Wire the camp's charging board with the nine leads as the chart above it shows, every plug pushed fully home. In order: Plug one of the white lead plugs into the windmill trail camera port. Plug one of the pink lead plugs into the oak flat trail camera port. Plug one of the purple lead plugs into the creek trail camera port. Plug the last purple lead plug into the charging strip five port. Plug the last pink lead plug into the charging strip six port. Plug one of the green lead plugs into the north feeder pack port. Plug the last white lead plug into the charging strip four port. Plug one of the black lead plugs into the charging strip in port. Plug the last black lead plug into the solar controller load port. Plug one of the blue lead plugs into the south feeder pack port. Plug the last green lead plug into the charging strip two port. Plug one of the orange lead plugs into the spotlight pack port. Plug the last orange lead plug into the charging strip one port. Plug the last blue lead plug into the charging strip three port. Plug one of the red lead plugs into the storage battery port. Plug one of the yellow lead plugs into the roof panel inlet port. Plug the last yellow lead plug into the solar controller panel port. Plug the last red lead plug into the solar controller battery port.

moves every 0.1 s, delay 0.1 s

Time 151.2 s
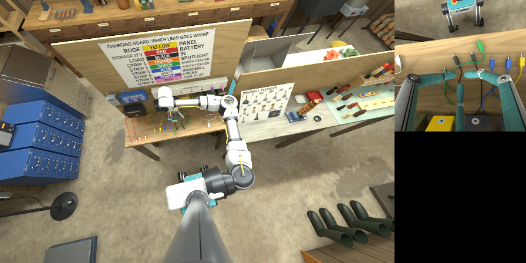C568 R465730372516598492413518546020t500483700i514508699m486508699e543658354

R505494507499504498500
hold
hold
hold
B500501500
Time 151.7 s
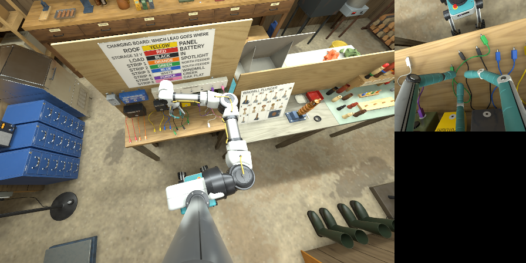C568 R468728375518598490416521550020t500483700i514508699m486508699e542656354

B500509498
B501524496
B501539494
R490499497500500499500 B502550492
B502557490
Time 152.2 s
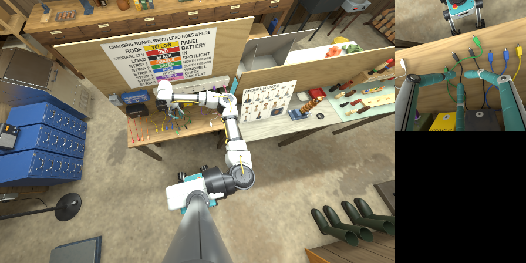C568 R463728374517598489416520550020t500483700i514508699m486508699e535656352

R495499498 B502557490
B502551491
B501541493
B501529495
B501514497
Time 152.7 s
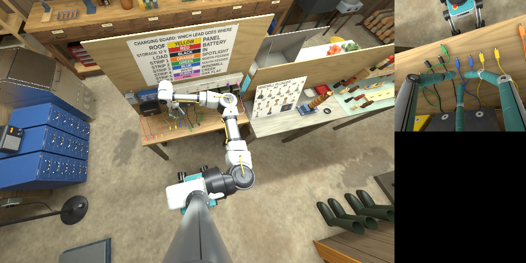C568 R469728375519598490416521550020t500483700i514508699m486508699e547656355

hold
hold
hold
hold
hold
